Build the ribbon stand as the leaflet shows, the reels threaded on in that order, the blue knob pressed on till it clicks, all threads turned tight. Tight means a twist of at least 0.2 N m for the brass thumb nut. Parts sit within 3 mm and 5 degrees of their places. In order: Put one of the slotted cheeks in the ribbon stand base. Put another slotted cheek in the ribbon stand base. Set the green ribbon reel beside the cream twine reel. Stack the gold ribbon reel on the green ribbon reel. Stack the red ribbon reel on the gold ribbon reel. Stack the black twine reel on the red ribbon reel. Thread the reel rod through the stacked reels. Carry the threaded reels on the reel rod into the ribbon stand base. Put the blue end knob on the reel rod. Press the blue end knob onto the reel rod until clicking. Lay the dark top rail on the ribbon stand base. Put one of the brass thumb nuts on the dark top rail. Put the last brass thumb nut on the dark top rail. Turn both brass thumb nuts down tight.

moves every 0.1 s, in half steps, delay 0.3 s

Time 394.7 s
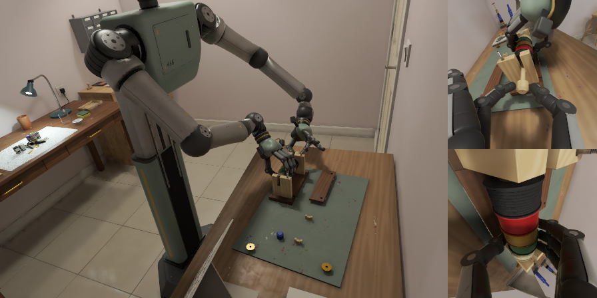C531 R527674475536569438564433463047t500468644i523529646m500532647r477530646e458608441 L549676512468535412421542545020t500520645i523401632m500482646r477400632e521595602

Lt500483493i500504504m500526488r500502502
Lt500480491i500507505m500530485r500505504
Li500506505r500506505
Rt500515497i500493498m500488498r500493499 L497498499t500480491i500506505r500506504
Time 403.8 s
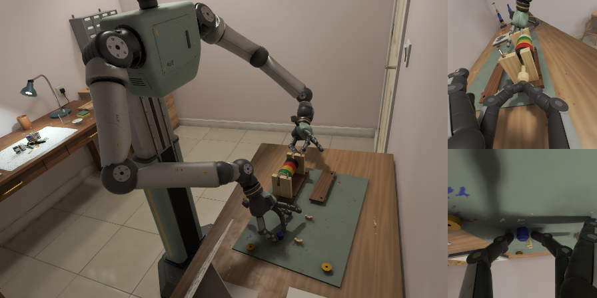C531 R513687416540584462568500573026t500477645i523601631m500521646r477602629e410609407 L550676514469535412421542545000t500509645i523409638m500495646r477409638e522594603

Rt500524488i500493506m500465480r500494505 L489498486
R498496501i500493505m500467481r500494505 L487498487
R495476503502502499500t500523489i500494505m500466482r500494505 L490498492
R486458504504502500500i500493505r500493505
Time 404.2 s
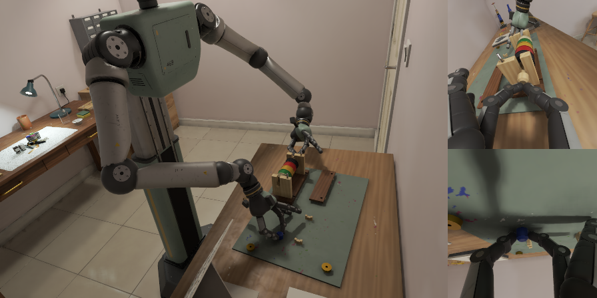C531 R513687416540584462568500573016t500482644i523600631m500516646r477600631e410609407 L549676510469535412421542545000t500509644i523409638m500495646r477409638e521595603

R456462508513506499500i500493504m500466481r500493505 L496498498
R423474516524510497500i500496503r500493504
R404486518529512499500i500496503r500494504
R403492517531514498500i500495503r500495503
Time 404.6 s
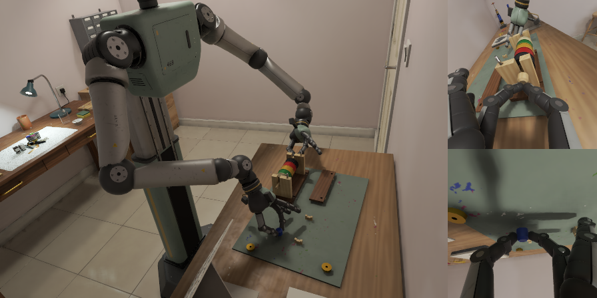C531 R512682416540584463569499572015t500483644i523593637m500516646r477593637e407609407 L548676509469535412421542545000t500509644i523409638m500495646r477409638e520596603

R420496518533514497500i500499500r500495503
R435498520534514498500i500502499r500497501
R457498521534516498500i500499500r500498501
R476496522534516498500r500498501
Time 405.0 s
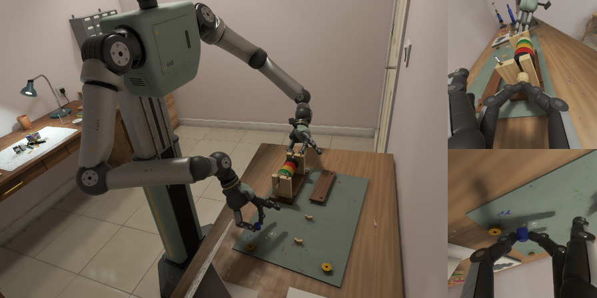C531 R494678420539589478575484565015t500483644i523587642m500516646r477586642e386612413 L547676509469535412421542544000t500509644i523409638m500495646r477409638e520596603

R487496522534514498500i500498501r500497501 Lt500499499
R495496522532514499500i500497501r500498501
R496496521531516498500
R498496520533516497500i500497502r500498501 Lt500498499
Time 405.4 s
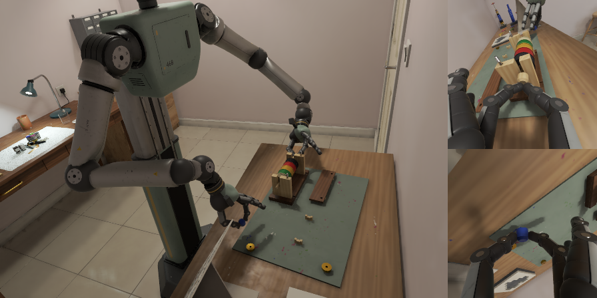C531 R484678425539592497581467550015t500483644i523584642m500516646r477582643e378613419 L547676509469535412421542545000t500510644i523409638m500495646r477409638e520596602

R499496522533514497500i500496502
R499496522533514497500
R497496523533514497500i500499500
R496496521533514497500i500499500r500499500
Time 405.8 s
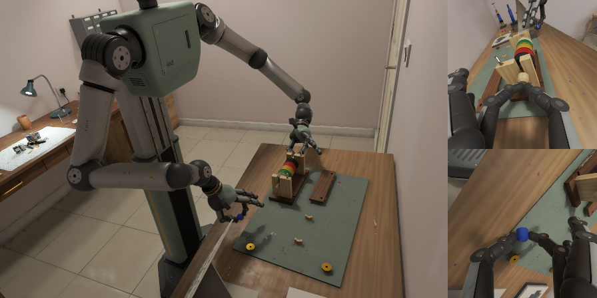C531 R483677430541590515585456531015t500483644i523582643m500516646r477580644e378614421 L548676509469535412421542545000t500510644i523409638m500496646r477409638e520596602

R498496520533514497500
R499496522533514497500
R504496523533514497500
R512496521533514497500
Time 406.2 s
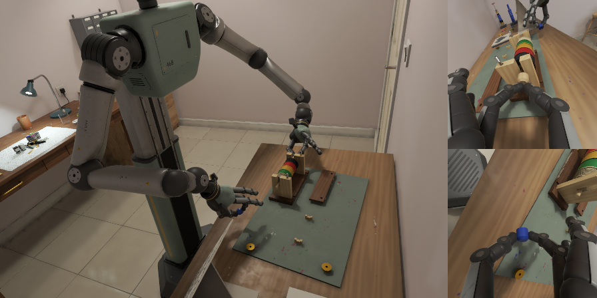C531 R483676435546583532586449510015t500483644i523579645m500516646r477578645e377614423 L547676509469535412421542545000t500510644i523409638m500496646r477409638e520596602

R531496521533516497500
R549498520533514497500
R571498521534514498500
R586498518531514498500
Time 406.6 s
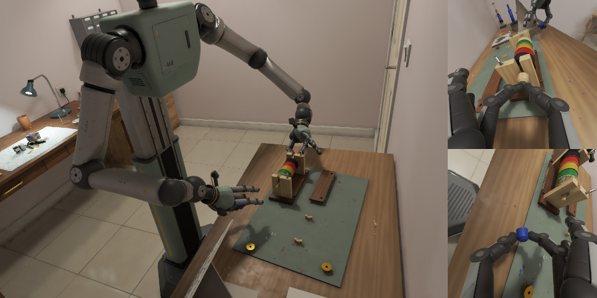C531 R486675440552571548584448485015t500483644i523578645m500516646r477577645e379617427 L547676509469535412421542545000t500510644i523409638m500495646r477409638e520596602

R589498519529514499500
R584498520527512498500
R562498521518508499500
R535498523508504498500
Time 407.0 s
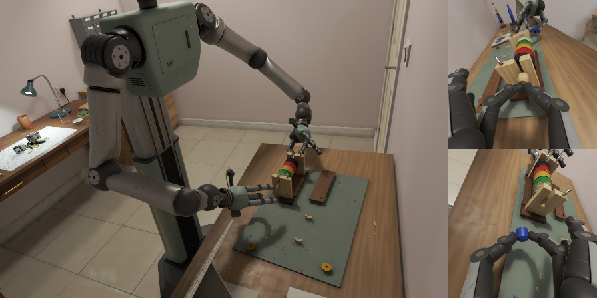C531 R500675445558559557581453466015t500483644i523578645m500516646r477577645e390621429 L547676509469535412421542545000t500510644i523409638m500496646r477409638e520596602

R514498515503502498500
hold
hold
hold
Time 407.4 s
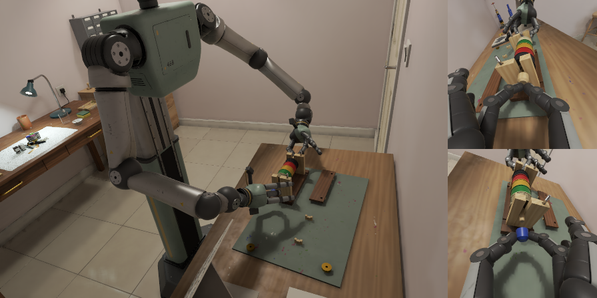C531 R514674450562550561579458455015t500483644i523578645m500516646r477577645e402624432 L548676509469535412421542545000t500510644i523409638m500496646r477409638e520596602

R501500506498502501500
R505500516498504501500
R504498519
R503498512
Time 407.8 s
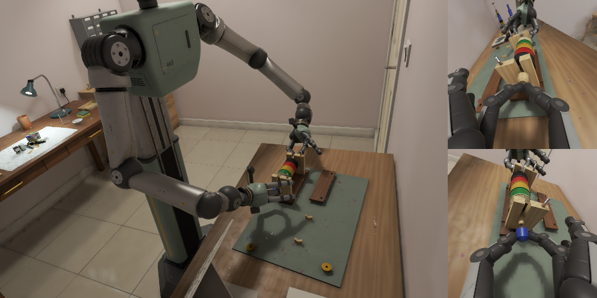C531 R514674451562549561578458454015t500483644i523578645m500516646r477577645e402624432 L547676509469535412421542545000t500510644i523409638m500495646r477409638e520596602

R503498510
R503500510
hold
R498498501
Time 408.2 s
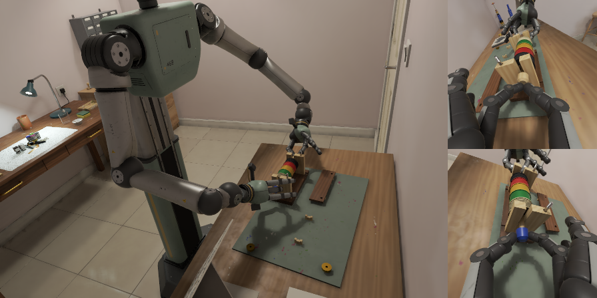C531 R516674454563550560578458453015t500483644i523578645m500516646r477577645e402625435 L547676509469535412421542545000t500510644i523409638m500495646r477409638e520596602

hold
hold
R499498503t500517493m500473487
R501498506t500506498m500490497
